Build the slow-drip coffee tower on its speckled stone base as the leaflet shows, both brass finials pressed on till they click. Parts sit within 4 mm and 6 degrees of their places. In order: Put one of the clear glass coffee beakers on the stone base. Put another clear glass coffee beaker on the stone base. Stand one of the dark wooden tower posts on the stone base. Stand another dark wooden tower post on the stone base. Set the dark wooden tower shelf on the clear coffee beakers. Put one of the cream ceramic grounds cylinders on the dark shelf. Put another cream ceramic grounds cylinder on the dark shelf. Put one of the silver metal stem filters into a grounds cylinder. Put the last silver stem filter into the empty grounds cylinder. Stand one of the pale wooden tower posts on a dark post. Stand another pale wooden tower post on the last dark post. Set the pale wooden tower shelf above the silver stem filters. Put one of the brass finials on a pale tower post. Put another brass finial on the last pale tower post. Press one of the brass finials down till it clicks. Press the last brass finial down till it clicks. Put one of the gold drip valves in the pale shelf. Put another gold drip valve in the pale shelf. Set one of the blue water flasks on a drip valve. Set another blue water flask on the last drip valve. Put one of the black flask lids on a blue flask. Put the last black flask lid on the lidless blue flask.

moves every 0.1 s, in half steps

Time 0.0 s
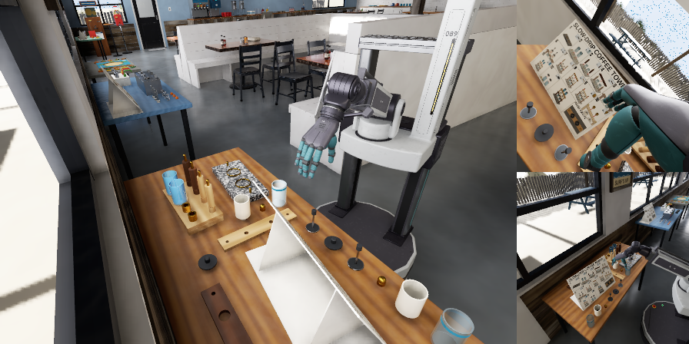C532 R538604418500600500431500427093t515490622i521603619m504605623r487605619l472601598e568563460

R498500499
R498496499
R497488501e500488500
R497478501e500478500
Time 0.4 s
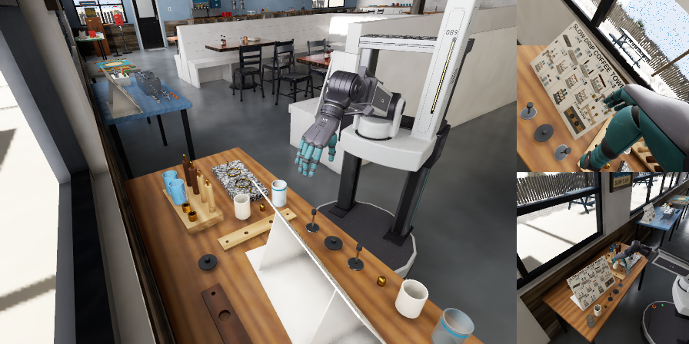C532 R538602418500600500431500427093t515490622i521603619m504605623r487605619l472601598e568562460

R497466501e500466500
R498456499e500456500
R498446499e498448499
R498446499e498448499
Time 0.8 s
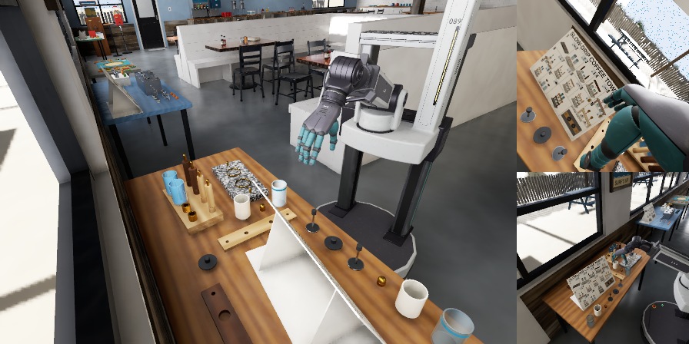C532 R539592418500600500431500427093t515490622i521603619m504605623r487605619l472601598e568553460

R497450501e498450499
R497454501e498454499
R497456501e498454499
R496456498e498456499
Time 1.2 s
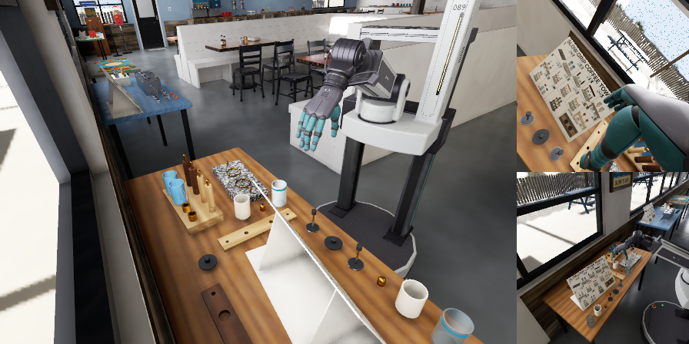C532 R538583418500600500431500427093t515490622i521603619m504605623r487605619l472601598e568542460

R496464498e498462499
R498460499e500460500
R497462501e500462500
R497460501e500460500
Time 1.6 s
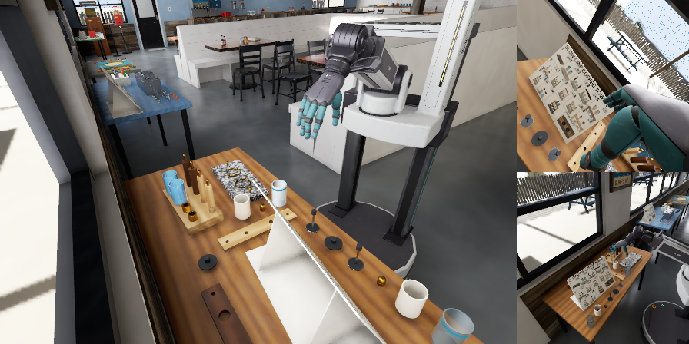C532 R538573418500600500431500427093t515490622i521603619m504605623r487605619l472601598e568534460

R497458501e500456500
R498454499e500454500
R498456499e500456500
R498460499e500460500
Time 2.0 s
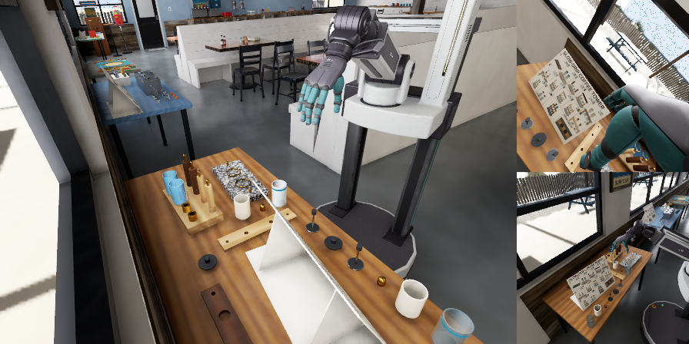C532 R539564418500600500431500427093t515490622i521603619m504605623r487605619l472601598e568524460

R497464501e500464500
R497468501e500466500
R496476500e500474500
R496488498e497486501
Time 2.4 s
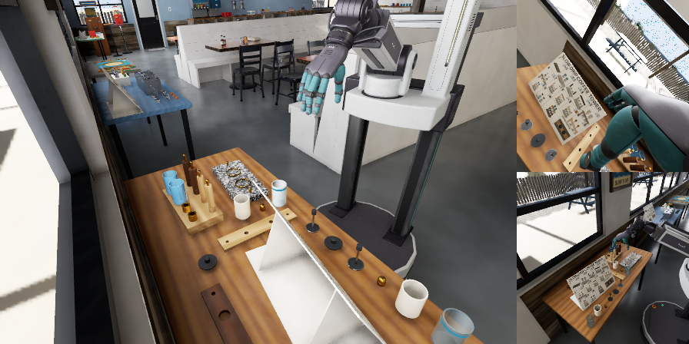C532 R538558418500600500431500427093t515490622i521603619m504605623r487605619l472601598e568517460

hold
hold
R497498501
hold
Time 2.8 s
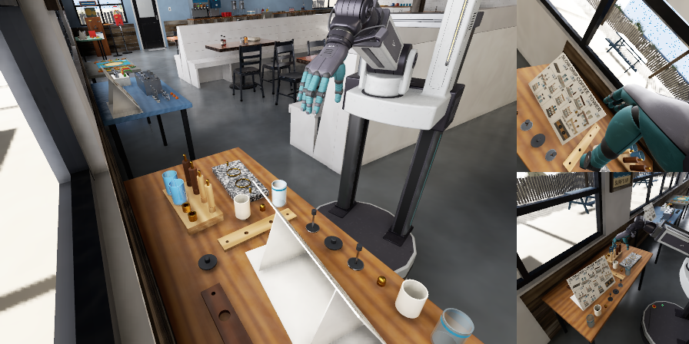C532 R538557418500600500431500427093t515490622i521603619m504605623r487605619l472601598e568517460

hold
R510490489
R527478473
R544464455
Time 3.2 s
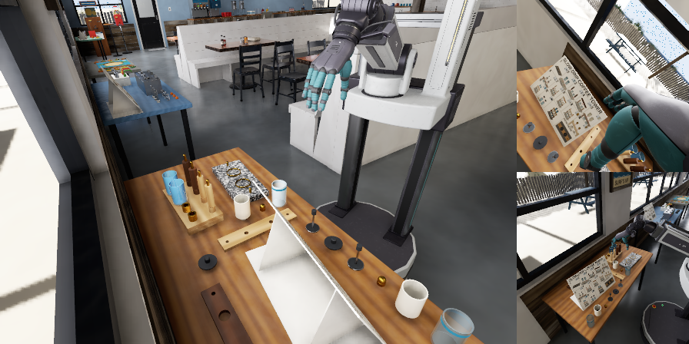C532 R542554414500600500431500427093t515490622i521603619m504605623r487605619l472601598e570515457

R558454444
R565448438
R565448438
R559450442502496496500
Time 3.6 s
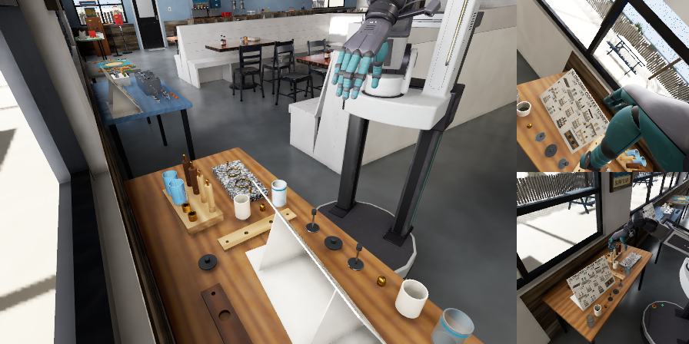C532 R555545403500600500431500428093t515490622i521603619m504605623r487605619l472601598e580506446

R552456448503490495500
R538466458508484493500
R526476470512476488500
R519482476515470487500
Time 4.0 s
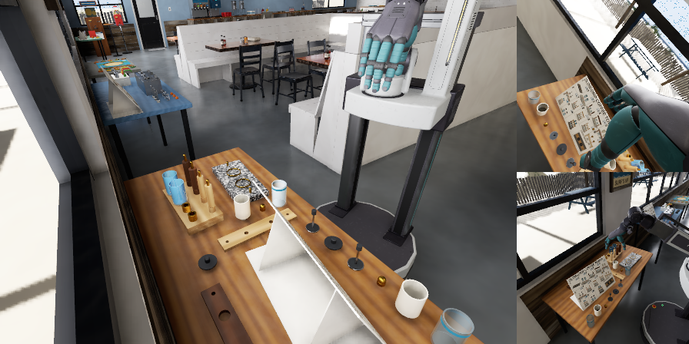C532 R565537393505600508442510419093t515490622i521603619m504605623r487605619l472602598e583497435

R516484477517468488500
R516484477517468488500
R518482477518470491500
R518482477518470491500
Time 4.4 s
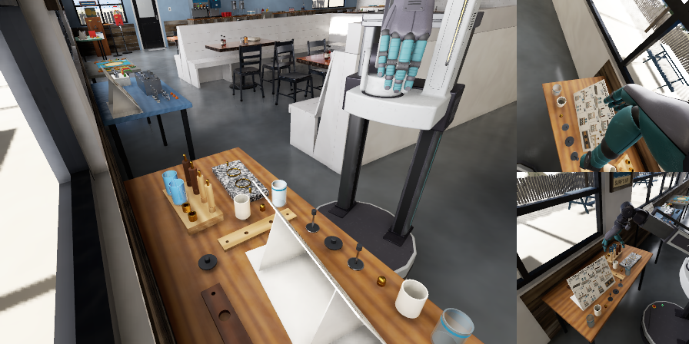C532 R570533388508597523464524410093t515490622i521603619m504605623r487605619l472602598e580490426

R519482476520470492500
R519484476519470494500
R520484477518470495500
R519484480518472495500
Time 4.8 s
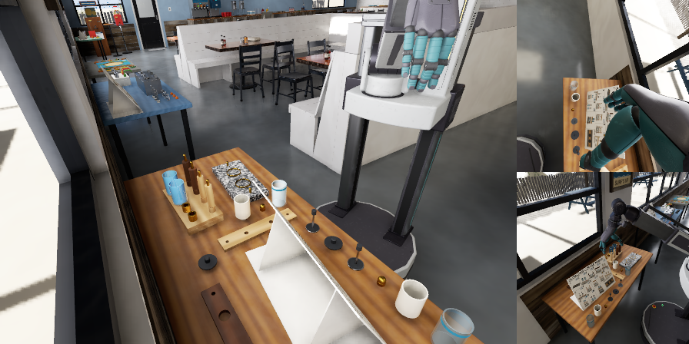C532 R574529384506592538485538409093t515490622i521603619m504605623r487605619l472602598e578485414

R516486481517474497500
R512488484514478498500
R510492489509484500500
R505494494506492501500
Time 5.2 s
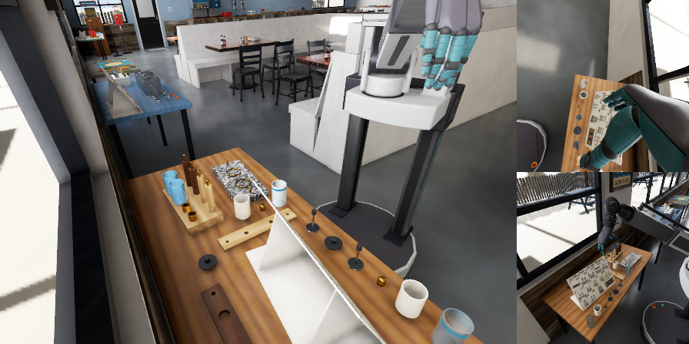C532 R577527381500589546499546411093t515490622i521603619m504605623r487605619l472602598e580481404

hold
R496498500501500498500
hold
hold
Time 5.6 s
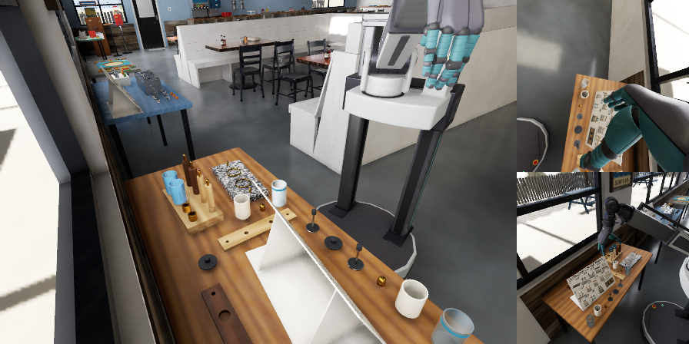C532 R577527381501588547499547412093t515490622i521603619m504605623r487605619l472602598e580481403

R497500501
Ri501500500r500493502l500498501
Ri502500500m501500500r500464501l501481507
Ri502500500m502500500r501442485l504457503
Rm502500500r503439464l509440482
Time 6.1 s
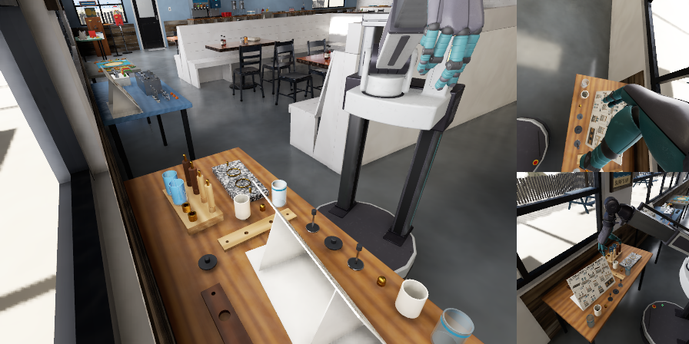C532 R577527381501588547499547412093t515490622i523603619m505605623r487558615l474570605e580481403

Rr504462462l509452467
Rr503484472
Rl503493484
hold
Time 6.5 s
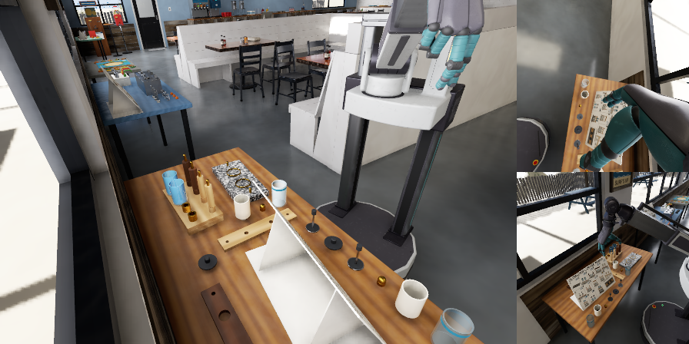C532 R577527381501588547499547412093t515490622i523603619m506605623r491532580l481533572e580481403

R480506495496500500500r500499498l501499498
R454516484490500502500r500500498
R425524475486500502500
R408528469481498502500
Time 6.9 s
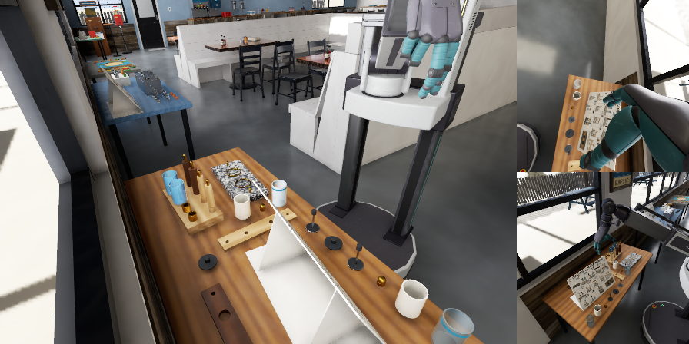C532 R566531377500591540499540409093t515490622i523603619m506605623r492532578l481532571e573484403

R401532465479498501500
R399534466479500503500
R397534465479500503500
R397534465479500503500
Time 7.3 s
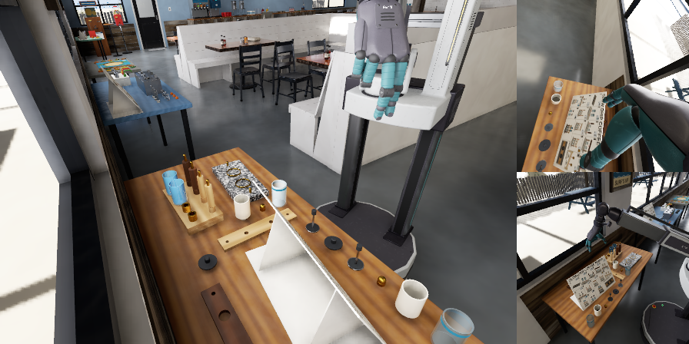C532 R545538369498596527499527404093t515490622i523603619m506605623r492532578l481532571e555491404

R397534465479500503500
R399536466478500505500
R399536466478500505500
R399534466479502503500
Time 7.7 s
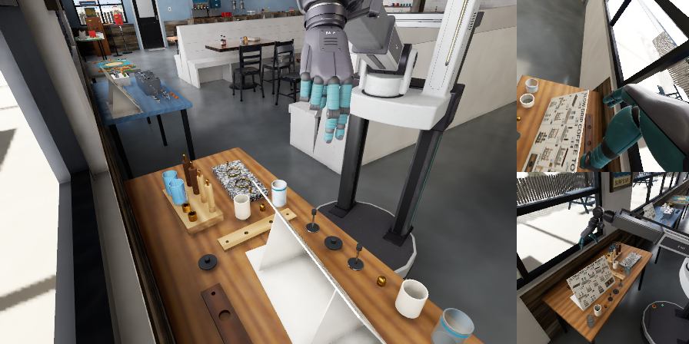C532 R524546361496599512498512401093t515490622i523603619m506605623r492532578l481532571e537499403

R403532466479502503500
R410530470479500503500
R427526476483500503500
R446518483488500503500
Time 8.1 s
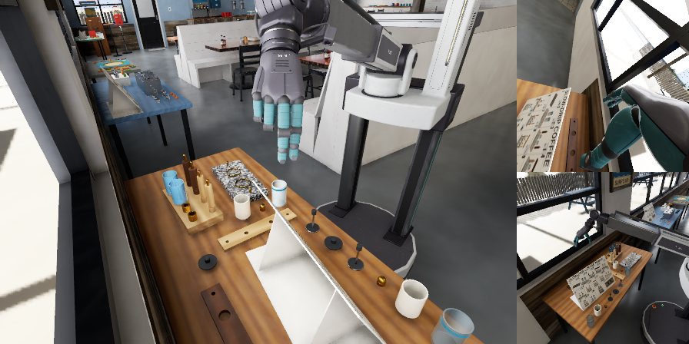C532 R506552355494600499498499400093t515490622i523603619m506605623r492532578l481532571e522507403

R467512491
R486504497
hold
hold
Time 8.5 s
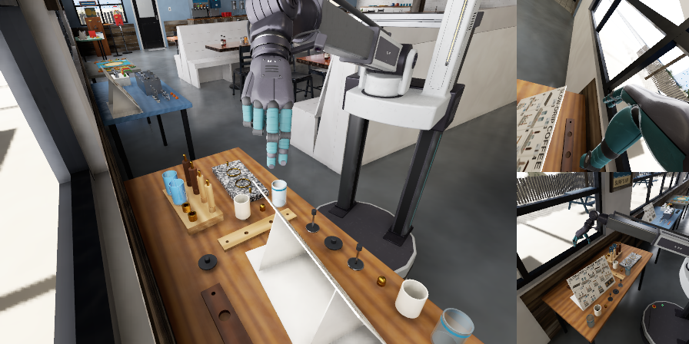C532 R504553354493600498498497400093t515490622i523603619m506605623r492532578l481532571e518509403

R503502499
R521520494498500499500t500504500i500497501m500496500
R545542489t500507500i500494502m500493500
R565560485501498498500t500510500i500491503m500490500
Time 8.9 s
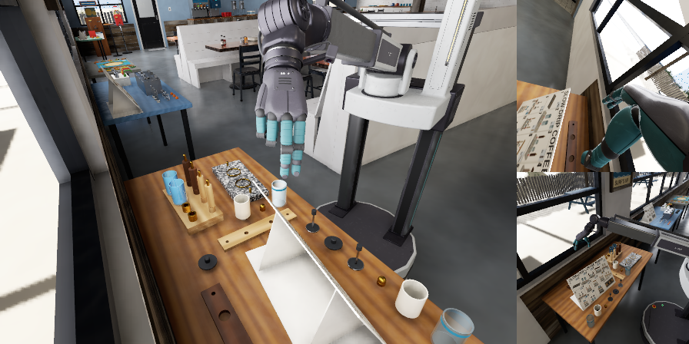C532 R509557353494600497498497400092t515494622i523601620m506602623r492532578l481532571e523513402

R575570483501496498500t500510500i500492502m500490500
R582572482501496498500t500505500i500497501m500495500
R582574482501496498500t500504500i500496501m500496500
R580574481t500501500i500496501m500499500
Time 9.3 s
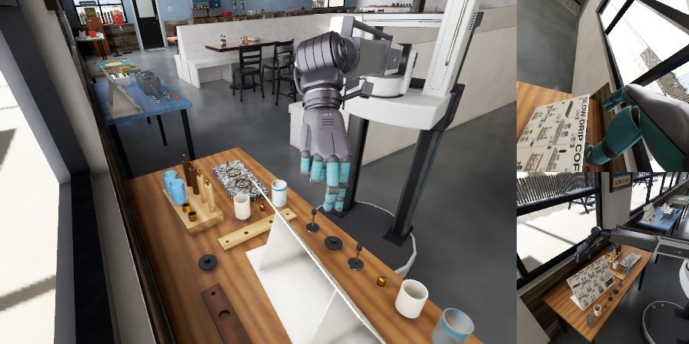C532 R526573348495600498501498400076t515502622i523594622m506593623r492532578l481532571e537527399

R580574481499496497500t500510500i500492501m500495500r500499498l501500498
R582572482499496497500t500501500i500499500m500499500r500500499l501500500
R579572483
R580574481501496498500r500500501
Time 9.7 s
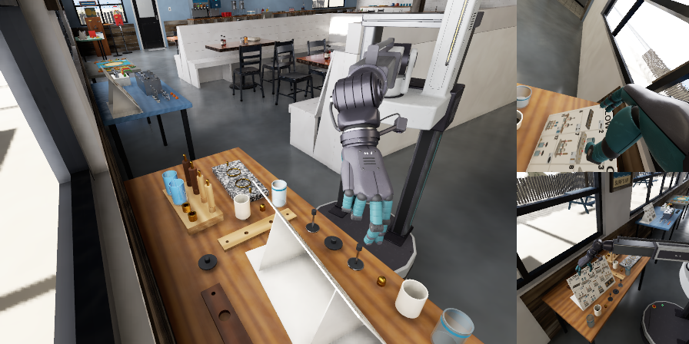C532 R546591343496600498503498400070t515505622i523590623m506591623r492532578l482532570e552541396

R580574481
R580572481499496497500
R579572483499496497500
R579572483
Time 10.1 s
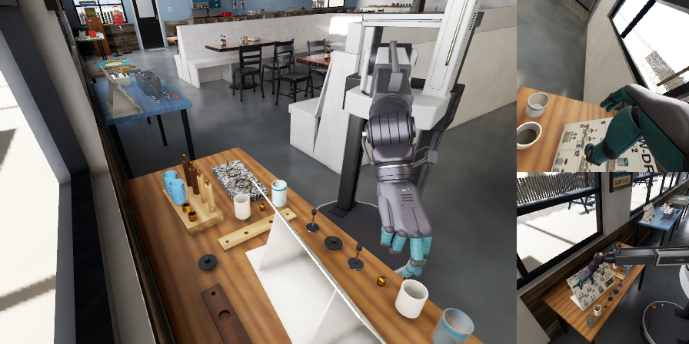C532 R561605340497600498506498400071t515504622i523590622m506591623r492531579l482532571e566554392

R582572482501496498500
R583572480
R580574481501496498500
R580574481500496496500
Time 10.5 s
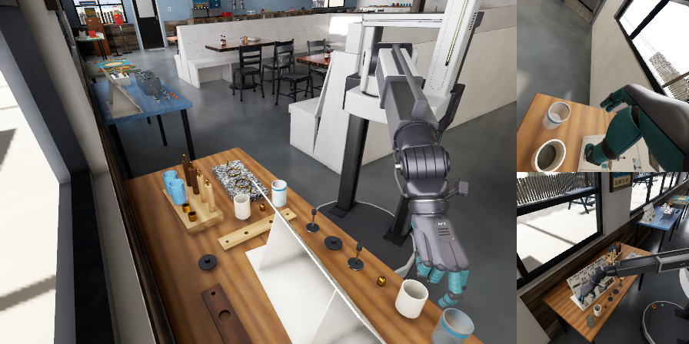C532 R581623335498600499508499400071t515504622i523590622m506591623r492531579l482532571e580568388

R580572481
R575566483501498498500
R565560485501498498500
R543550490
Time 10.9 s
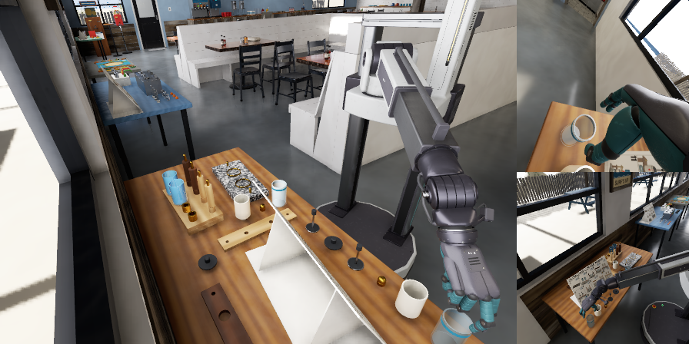C532 R597637331500600499510499400071t515504622i523590622m506591623r492531579l482532571e593580383

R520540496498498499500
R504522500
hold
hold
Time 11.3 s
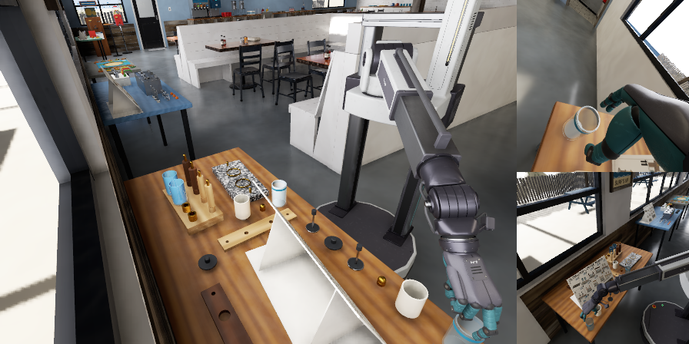C532 R598641330500600498510498401071t515504622i523590622m506591623r492531579l482532571e595586383

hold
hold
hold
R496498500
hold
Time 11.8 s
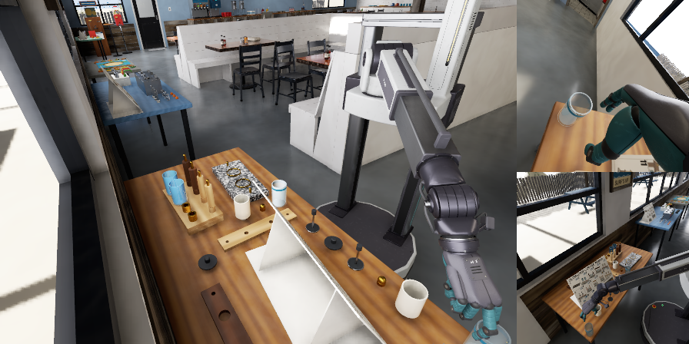C532 R598641330500600498510498401071t515504622i523590622m506591623r492531579l482532571e595585383

hold
hold
R518494491
R540490482503500499500
R552488474
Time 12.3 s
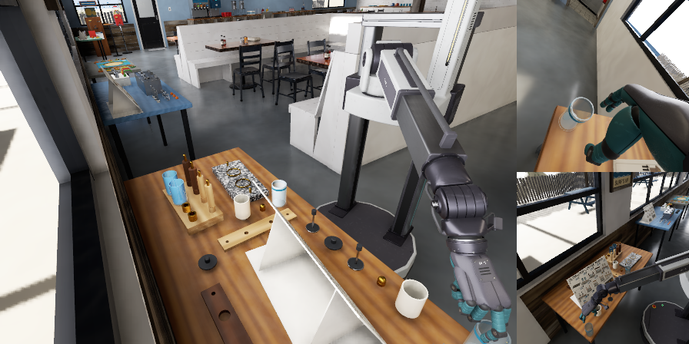C532 R601640329500600498510498401071t515504622i523590622m506591623r492531579l482532571e599584381

R550490475
R535502484
R513516495
R503514499501498498500
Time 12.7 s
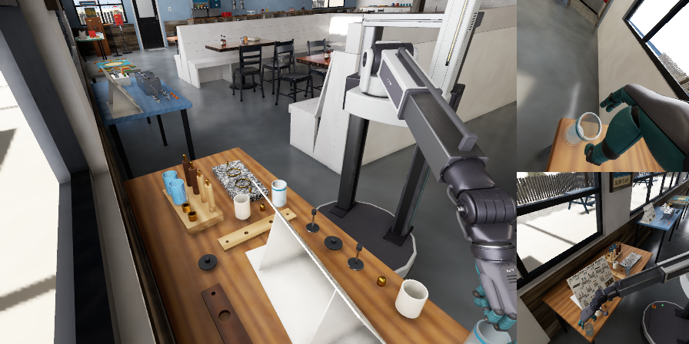C532 R610640325500600500510500401071t515504622i523590622m506591623r492531579l482532571e605585377

hold
R497500501500500500500
hold
hold
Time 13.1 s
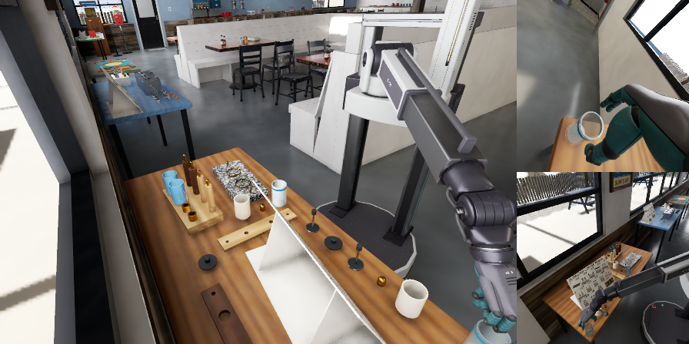C532 R610641325500600500511500401071t515504622i523590622m506591623r492531579l482532571e605585377

R498522499
R498546499t500502500i500495501m500498500
R496550498t500505500i500492501m500495500
R498538499t500509500m500492500
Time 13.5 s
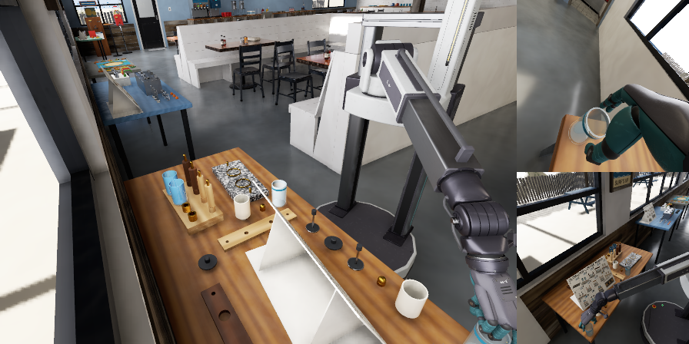C532 R610648324500600500511500401066t515506622i523586623m506589623r492531579l482532571e605592376

R497520501t500511500i500495500m500490500
Rt500508500i500504500m500495500
R497500501t500503500i500504500m500499500
Rt500498500i501500500m500499500r500500498l500500499
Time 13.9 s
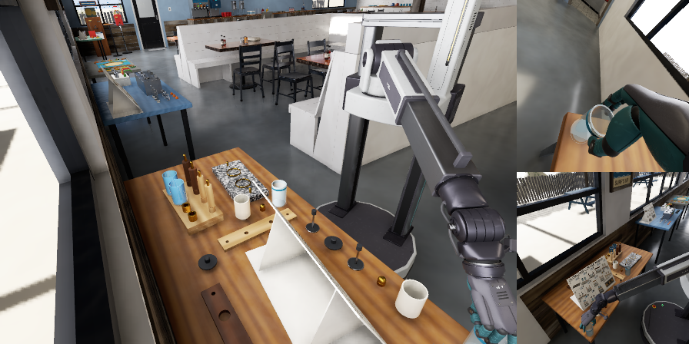C532 R610651324500600500511500401053t515516622i523587623m506582623r492531579l482532571e605594376

Rt500504499i500494500m500495499r500499496l501499497
Rt501512498i499490500m500491498l502499496
Rr500499496l502499496
Rt501515497i499491499m500490498r500499496l502500496
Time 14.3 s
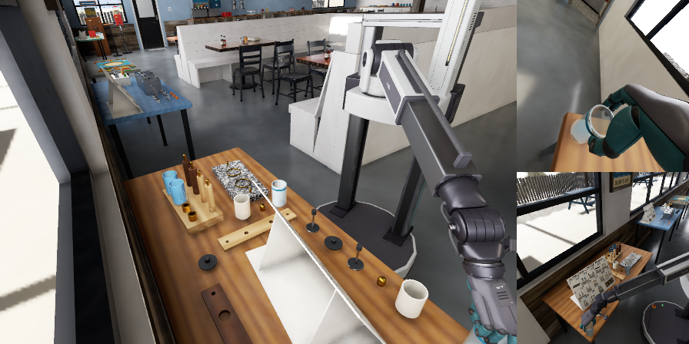C532 R610651324500600500511500401048t515516622i523581623m506579622r492530575l483531567e605594376

Rr500499496l501499496
Rt501516497m500490499r500499496l501499496
R498496499i500492500r500499496l501499496
R498480499r500499496l501500497
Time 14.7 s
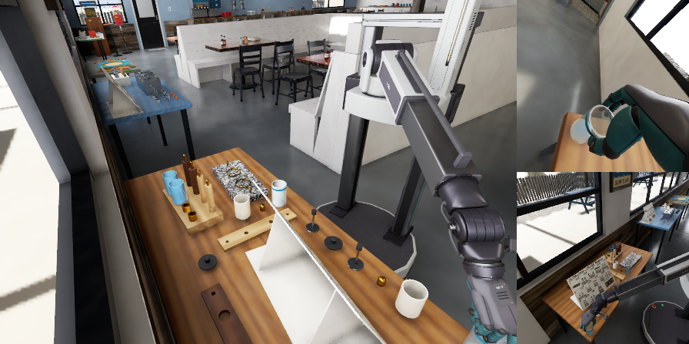C532 R610651324500600500511500401048t515516622i523580623m506578623r492529571l483530562e605594376

R499458502t501517496m500491498r500499496l501500498
R499428502r500499496l500501498
R496402503
R488392512r500500496l500501499
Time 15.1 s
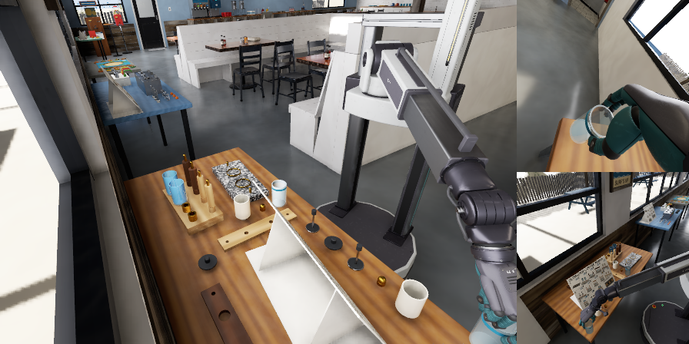C532 R610637325500600500511500401047t515516622i524580623m506577623r492528567l483530558e605582377

R475400528
R455426551
R436456571
R428482583
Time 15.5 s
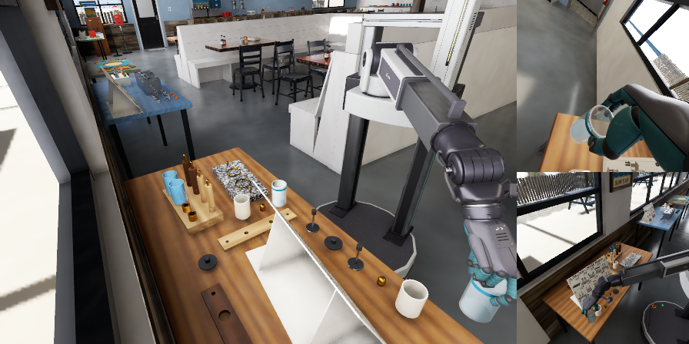C532 R602621335500600500511500401047t515516622i524580623m506577623r492528565l483531557e598568387

R425496586
R425500586
R425502586
R424502588
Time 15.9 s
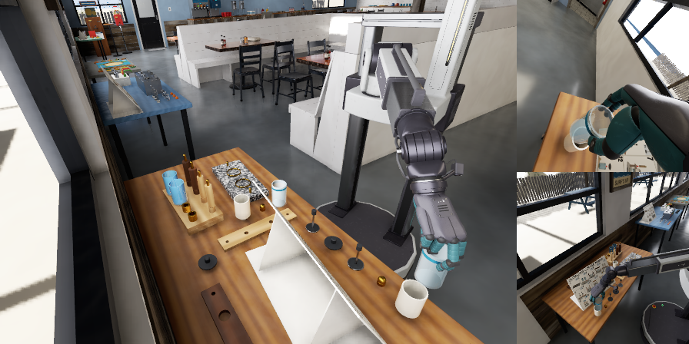C532 R586620353500600499511499401047t515516622i524580623m506577623r492528565l483531557e586567405

R424502588
R425500586
R425500586
R425500586504500500500
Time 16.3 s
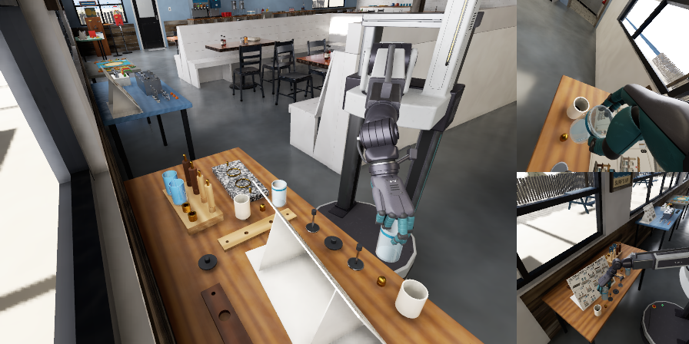C532 R571621372501600499511499401047t515516622i524580623m506577623r492528565l483531557e573568423

R425500586
R425500586502500501500
R424502588
R422502587
